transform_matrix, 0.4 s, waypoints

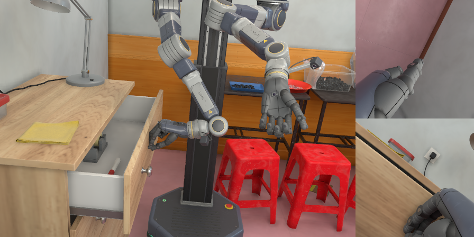R 478 -197 860, 0 -64 -77, 0 -77 64, 0, tips 16 40 124, 23 50 125, 6 44 122, -10 40 62, -21 40 56. L 749 136 1106, 94 -33 2, -12 -27 96, 0, tips 65 -96 79, 23 -80 105, 5 -84 111, -13 -78 106, -32 -69 91. Camera 1514 -71 1371, -93 -4 -36, -7 100 6
right matrix: 1.000 -0.004 0.001 0.478 -0.002 -0.766 -0.643 -0.197 0.003 0.643 -0.766 0.860; gripper: 0.000; thumb: 0.016 0.040 0.124; index: 0.023 0.050 0.125; middle: 0.006 0.044 0.122; ring: -0.010 0.040 0.062; little: -0.021 0.040 0.056
left matrix: 0.313 -0.121 0.942 0.749 0.903 -0.268 -0.335 0.136 0.293 0.956 0.025 1.106; gripper: 0.000; thumb: 0.065 -0.096 0.079; index: 0.023 -0.080 0.105; middle: 0.005 -0.084 0.111; ring: -0.013 -0.078 0.106; little: -0.032 -0.069 0.091

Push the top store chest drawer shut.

right matrix: 1.000 -0.003 -0.002 0.478 -0.004 -0.767 -0.642 -0.269 0.000 0.642 -0.767 0.859; thumb: 0.015 0.044 0.123; index: 0.023 0.048 0.124; middle: 0.006 0.049 0.124; ring: -0.010 0.041 0.060; little: -0.021 0.040 0.055
left matrix: 0.312 -0.120 0.942 0.749 0.904 -0.268 -0.333 0.135 0.293 0.956 0.025 1.106; thumb: 0.064 -0.096 0.079; ring: -0.013 -0.077 0.105
